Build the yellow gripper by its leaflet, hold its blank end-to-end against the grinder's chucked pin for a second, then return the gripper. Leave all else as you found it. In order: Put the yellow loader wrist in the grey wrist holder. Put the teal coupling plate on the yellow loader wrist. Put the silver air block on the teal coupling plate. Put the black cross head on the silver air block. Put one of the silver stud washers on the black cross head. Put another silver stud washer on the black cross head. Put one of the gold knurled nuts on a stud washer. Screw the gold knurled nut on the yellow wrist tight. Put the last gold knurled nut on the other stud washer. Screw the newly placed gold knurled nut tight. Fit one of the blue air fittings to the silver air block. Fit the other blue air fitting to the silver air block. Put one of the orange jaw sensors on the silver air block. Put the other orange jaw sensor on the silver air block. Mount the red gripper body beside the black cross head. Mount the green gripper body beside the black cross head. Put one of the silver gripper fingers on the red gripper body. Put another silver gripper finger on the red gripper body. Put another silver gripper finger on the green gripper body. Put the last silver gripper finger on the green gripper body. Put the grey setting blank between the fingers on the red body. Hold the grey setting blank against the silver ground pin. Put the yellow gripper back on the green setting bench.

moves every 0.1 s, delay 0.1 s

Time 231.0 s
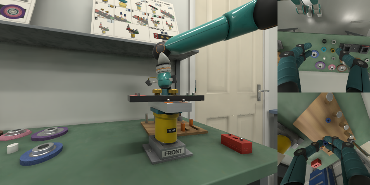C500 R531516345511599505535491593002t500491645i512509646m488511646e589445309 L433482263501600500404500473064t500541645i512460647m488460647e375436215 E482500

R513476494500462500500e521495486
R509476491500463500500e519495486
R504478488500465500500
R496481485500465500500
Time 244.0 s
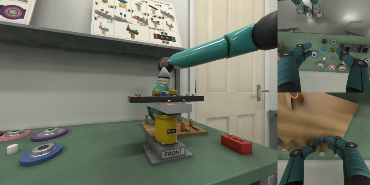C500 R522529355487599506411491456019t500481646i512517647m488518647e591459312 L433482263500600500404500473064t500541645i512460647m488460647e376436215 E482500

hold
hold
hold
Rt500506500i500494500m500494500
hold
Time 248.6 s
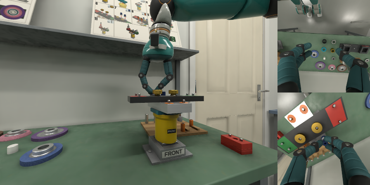C500 R512498321491599509403490523002t500490645i512509646m488510646e591440306 L433482263500600500404500473064t500541645i512460647m488460647e376436215 E482500

R500506500
R500505500
R500505500
R500500500
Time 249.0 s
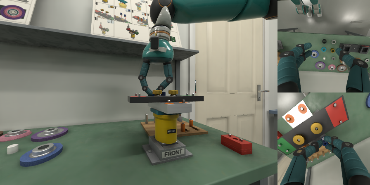C500 R512500321491599509403489523002t500490645i512509646m488510646e591441306 L433482263500600500404500473064t500541645i512460647m488460647e376436215 E482500

hold
hold
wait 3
R500499499
R500497499
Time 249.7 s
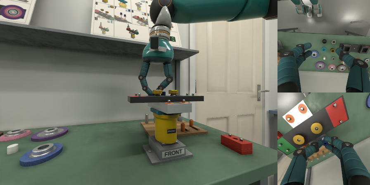C500 R512500321491599509403490523002t500490645i512509646m488510646e591441306 L433482263500600500404500473064t500541645i512460647m488460647e376436215 E482500

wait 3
Rt500511496i500492497m500492497
R500499500t500503498i500499499m500498499
Rt500495500i500506500m500505500
Rt500492500i500508500m500507500
Rt500492500i500508500m500506500
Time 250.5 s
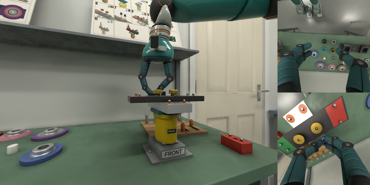C500 R512499320491599509403490523006t500488645i512511647m488512647e591441306 L433482263500600500404500473064t500541645i512460647m488460647e376436215 E482500

R500499500m500504500
R500494500t500498500i500502500m500501500
R500488500
R502484501
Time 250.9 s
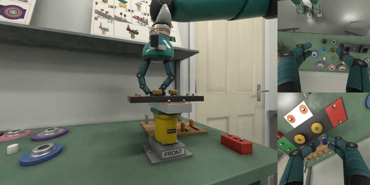C500 R512498321491599509403490523020t500481645i512518647m488518647e591440306 L433482263500600500404500473064t500541645i512460647m488460647e376436215 E482500

R505483504
R513486510499498500500
R521491516499496500500
R528499521499492500500
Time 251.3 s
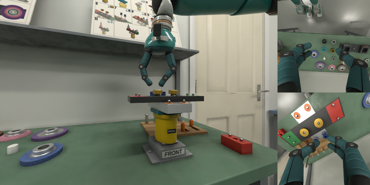C500 R515491323491599508403490522020t500481645i512518647m488518647e593439304 L433482263501600500404500473064t500541645i512460647m488460647e376436215 E482500

R532508524499489499500
R533520522499487499500e521511491
R532530518499486499500
R531541514498484499500
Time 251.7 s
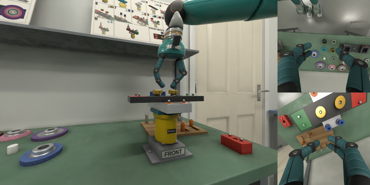C500 R528495332491599505401490507020t500481645i512518647m488518647e602444301 L433482263501600500404500473064t500541645i512460647m488460647e376436215 E482500

R529550511498483499500
R525549509498484499500
R519542506499486499500
R513530504499490500500
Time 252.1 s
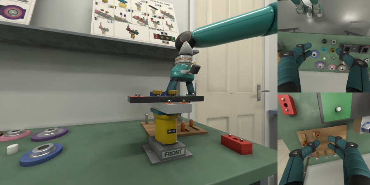C500 R540514337491600499402491484020t500481645i512518647m488518647e608451299 L433482263500600500404500473064t500541645i512460647m488460647e375436215 E482500

R508519502500494500500
R503509501
hold
R500500500
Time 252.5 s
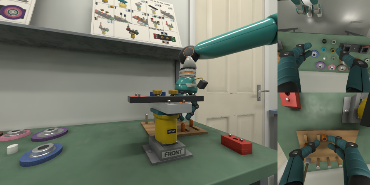C500 R544523338491600498404491474020t500481645i512518647m488518647e610455298 L433482263500600500404500473064t500541645i512460647m488460647e376436215 E482500

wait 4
R500501500
R499503499
R499507499499499500500e497499502
R498510500
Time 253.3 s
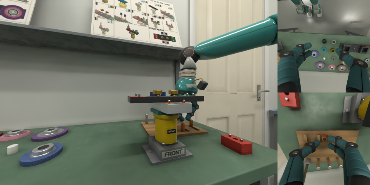C500 R544524338492600498404491474020t500481645i512518647m488518647e610454299 L433482263500600500404500473064t500541645i512460647m488460647e376436215 E482500

R498511500
R500511499
R501508500
R500505500
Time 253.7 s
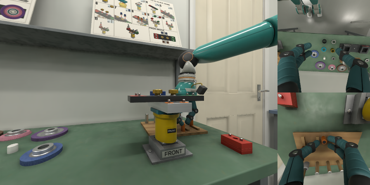C500 R543529337492600497404491473020t500481645i512518647m488518647e609455300 L433482263500600500404500473064t500541645i512460647m488460647e376436216 E482500

hold
hold
hold
Rt500504500i500495500m500495500
hold
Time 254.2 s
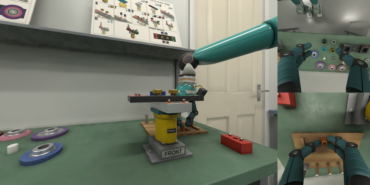C500 R543529338492600497404491473019t500481645i512518647m488517646e609455300 L433482263500600500404500473064t500541645i512460647m488460647e376436216 E482500

Rt500504500i500495500m500495500
Rt500504500i500495500m500495500
Rt500504500i500495500m500495500
Rt500504500i500495500m500495500
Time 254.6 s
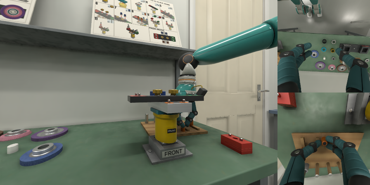C500 R543529338492600497404491473010t500486645i512512647m488512647e609455300 L433482263500600500404500473064t500541645i512460647m488460647e376436216 E482500

Rt500499500i500495500m500500499
Rt500503499i500498499m500497499
Rt500508496i500495497m500494497
Rt500511495i500495497m500492497
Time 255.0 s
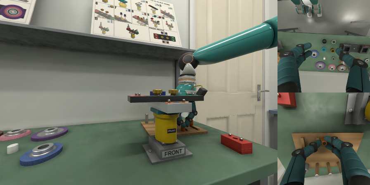C500 R543529338492600497404491473006t500486646i512509647m488510647e609455300 L433482263500600500404500473064t500541645i512460647m488460647e376436216 E482500

R500497500t500510496
R500492500
R499484500t500508497i500494498
R496477499500499500500
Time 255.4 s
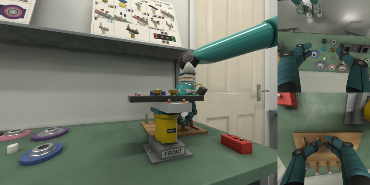C500 R543528337492600497404491473004t500488645i512509646m488510646e609455299 L433482263500600500404500473064t500541645i512460647m488460647e376436215 E482500

R492468496500497500500
R487458493500495500500
R483451489500494500500e492484501
R480449485500494500500e490481501
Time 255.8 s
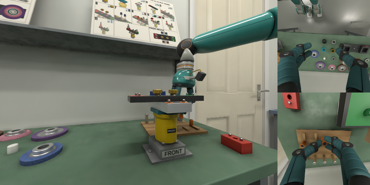C500 R540514336491600497405491469004t500488645i512509646m488510646e608452299 L433482263500600500404500473064t500541645i512460647m488460647e375436216 E482500

R479451478500494501500
R480458470499494501500t500509496m500492497
R480465466499494500500t500510496i500493497m500491497
R482475464499495500500t500511495i500492496m500490496
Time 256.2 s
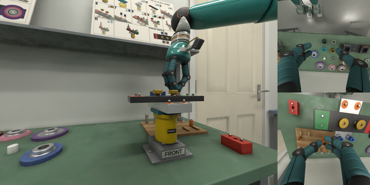C500 R532494326491600496408490461004t500488645i512509646m488510646e605445299 L433482263500600500404500473064t500541645i512460647m488460647e376436215 E482500

R483486465500495501500t500512495
R483497468500496501500t500510496i500493497
R482507471499496500500t500509496i500494498m500492497e490494504
R480515473499496500500t500508497i500495498m500493497
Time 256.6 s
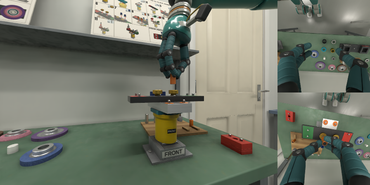C500 R524487312491599496412490454003t500488645i512508646m488510646e601441300 L433482263500600500404500473064t500541645i512460647m488460647e376436216 E482500

R482517477499496501500
R488513485499497501500
R494508492
hold
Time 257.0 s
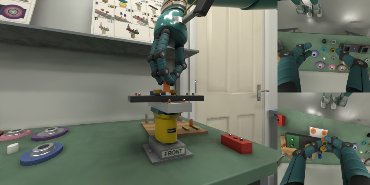C500 R517493302491599495414489450004t500488645i512508646m488510646e597440302 L433482263500600500404500473064t500541645i512460647m488460647e376436216 E482500

hold
hold
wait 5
R500501500
R500502499
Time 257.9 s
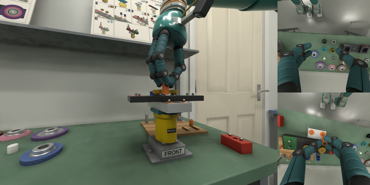C500 R516494301491599494414489450004t500488645i512508646m488510646e596440303 L433482263500600500404500473064t500541645i512460647m488460647e376436216 E482500

R501502498501500500500
R502502498
R502502497501500499500
R502503496
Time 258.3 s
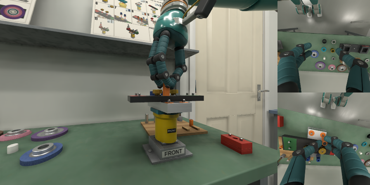C500 R517495301490599495414489450004t500488645i512508646m488510646e597440302 L433482263500600500404500473064t500541645i512460647m488460647e376436216 E482500

R502504497
R501505498501500500500
R501505499
R500505499
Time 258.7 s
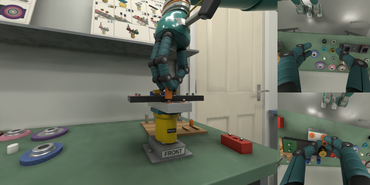C500 R518496300491600496414491450004t500488645i512508646m488510646e597440302 L433482263500600500404500473064t500541645i512460647m488460647e376436216 E482500

R500505500
R500505500
R500505500
R500506500t500509496m500492497
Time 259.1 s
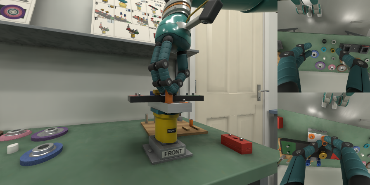C500 R518498299491600497414491449004t500488645i512508646m488510646e597441303 L433482263500600500404500473064t500541645i512460647m488460647e376436216 E482500

R500507501t500510496i500494498
R500500501t500511495i500493497m500490496
Rt500510496
R499500500
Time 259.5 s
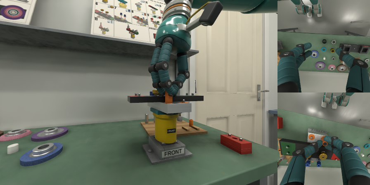C500 R518498299491600497414491450003t500489644i512508646m488510646e597441303 L433482263500600500404500473064t500541645i512460647m488460647e375436216 E482500

hold
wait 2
R500498500t500508497i500495498m500493497
R500497500
hold
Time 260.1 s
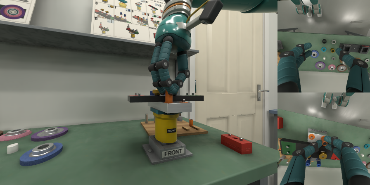C500 R518498299492600497414491450004t500488645i512508646m488510646e597441303 L433482263500600500404500473064t500541645i512460647m488460647e376436216 E482500

R500497500t500510496i500493497m500491497
Rt500511495i500492497m500490496
Rt500512495
Ri500492497
Rt500509496i500494497m500492497
R500499499t500503499i500498499m500497499
Rt500499500i500501500m500501500
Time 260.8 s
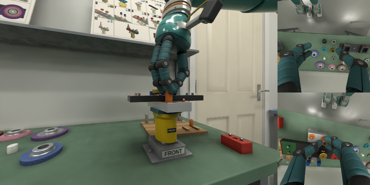C500 R518498299492600497414491450004t500489645i512508646m488510647e597441303 L433482263500600500404500473064t500541645i512460647m488460647e376436215 E482500

R500499500t500498500i500502500m500502500
Rt500497500i500503500m500503500
Rt500496500i500504500m500504500
Rt500495500i500507500m500506500
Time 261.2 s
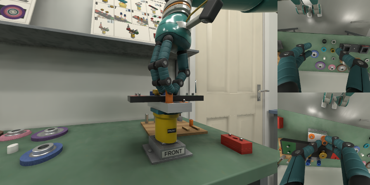C500 R518498299491600497414491449011t500485645i512512647m488513647e597441303 L433482263500600500404500473064t500541645i512460647m488460647e376436216 E482500

R500495500t500497500i500508500
R500490500i500505500m500503499
R501486501i500502500
R502485503
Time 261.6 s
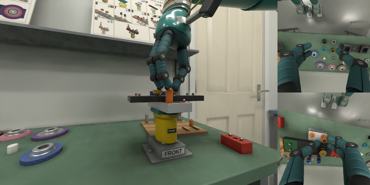C500 R518495299491600497414491449019t500482645i512518647m488517647e597441302 L433482263500600500404500473064t500541645i512460647m488460647e376436216 E482500

R506486511499501500500i500499500
R511490520499503499500
R518495531500505499500
R524500540500507500500
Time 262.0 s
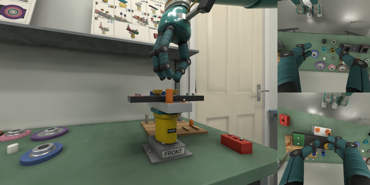C500 R522489308492600496412491453019t500482645i512518647m488518646e600441301 L433482263500600500404500473064t500541645i512460647m488460647e376436216 E482500

R529507544500509500500e515508492
R531513545500509499500e515508492
R532519542500509499500
R533525539500509499500
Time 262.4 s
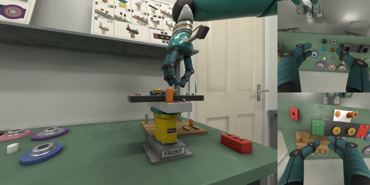C500 R535494327492600496407491465019t500482645i512517647m488518646e607445298 L433482263500600500404500473064t500541645i512460647m488460647e375436216 E482500

R534530535501508500500
R533534531501505500500
R531537529
R528538527
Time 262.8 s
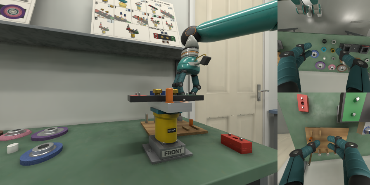C500 R548506339491600497404491473019t500482645i512517647m488518646e611450296 L433482263500600500404500473064t500541645i512460647m488460647e375436216 E482500

R525536523
R520530518e501505501
R513521513501501500500
R507512508
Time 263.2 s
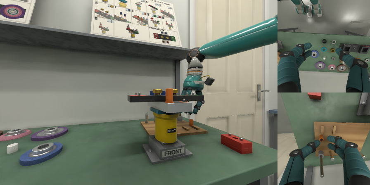C500 R557521348491600497404491473019t500482645i512517647m488518646e612454296 L433482263500600500404500473064t500541645i512460647m488460647e375436215 E482500

R504506503
hold
hold
hold
hold
